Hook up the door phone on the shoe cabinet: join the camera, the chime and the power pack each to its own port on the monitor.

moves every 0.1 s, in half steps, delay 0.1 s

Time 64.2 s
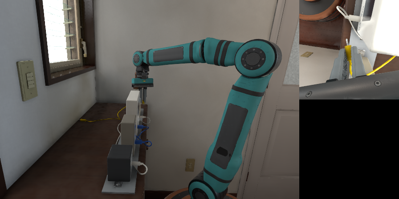C515 R494572488502598482402499481010

R531506444483614502500
R522508437483614506500
R514514430482614511500
R509520427482614515500
R504526429484608521500
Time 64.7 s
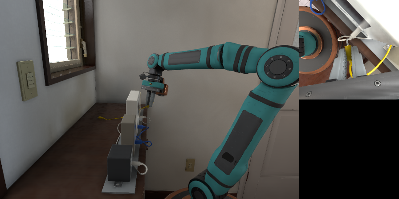C515 R500575474478595477426499568011

R498532430485602522500
R493536439490586522500
R489538450494570519500
R489538466497548514500
R488534480500530509500
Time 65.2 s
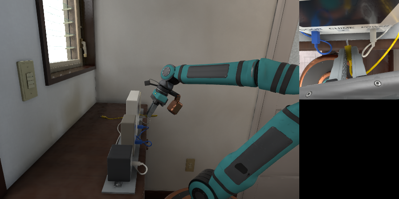C515 R498583460452587495490500599011

R490524490
R491516495
R496508500500500500500
hold
hold
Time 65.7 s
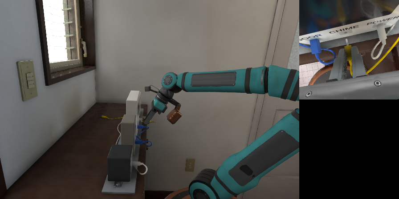C515 R497588458449586499499500600011

hold
hold
hold
R497500501
hold
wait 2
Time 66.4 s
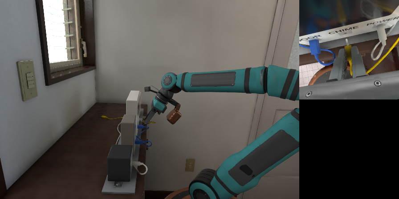C515 R496588458449586499499500600011

R496498500
R493498501
R487498499
R487498499
R487498499
hold
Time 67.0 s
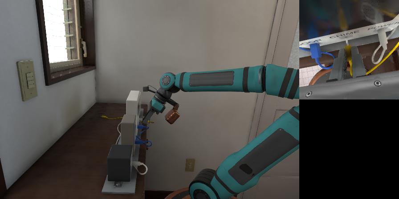C515 R494588458449586499499500600011

R496500500
hold
hold
hold
R493500501
R487502499
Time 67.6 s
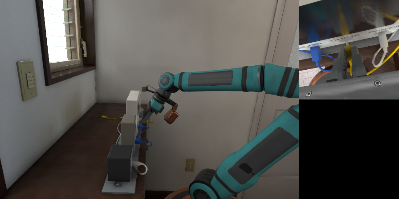C515 R493588458449586499499500600011

R481504501
R479504500
R484504500
R487504499500502500500
hold
